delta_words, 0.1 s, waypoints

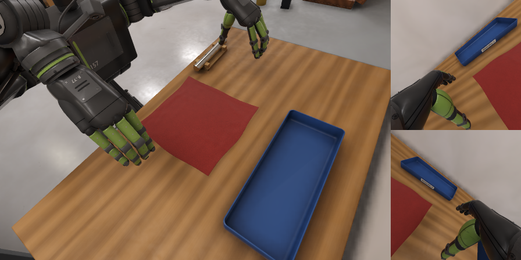R -156 311 227, 0 100 0, 79 0 -61, 96, tips 15 -12 123, 21 106 124, 4 106 125, -13 107 122, -28 104 102. L 94 354 538, 0 100 0, -79 0 61, 96, tips 15 12 123, 21 -106 124, 4 -106 125, -13 -107 122, -28 -104 102. Base. Camera 1376, -7 81 59, 100 8 0

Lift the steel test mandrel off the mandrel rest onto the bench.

R right 0 tipaway 0 L left 5 down 4 away 9 tipaway 0t500494501i500506501m500507500r500507500l500505503 B500500500
